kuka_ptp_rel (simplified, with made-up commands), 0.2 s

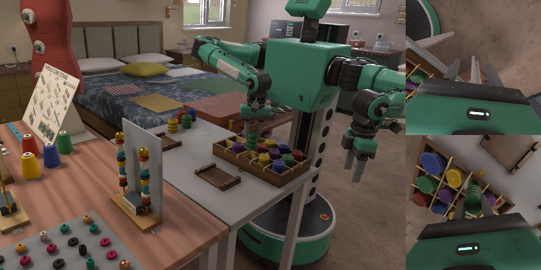R joints 100 1 -101 90 100 -80 38, 511 124 135, 0 0 -100, 75 -66 0, 34. L joints 92 82 -90 109 91 -92 -19, 486 496 150, 0 0 -100, 72 69 0, 63. Torso joints 545. Base. Camera 1320 802 591, -58 -70 -41, -78 63 4

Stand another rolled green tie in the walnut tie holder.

R: PTP_REL {A1 -1.15, A2 -0.14, A3 -0.77, A4 0.07, A5 -1.15, A6 0.86, A7 0.30}
R: GRIP(34.3)
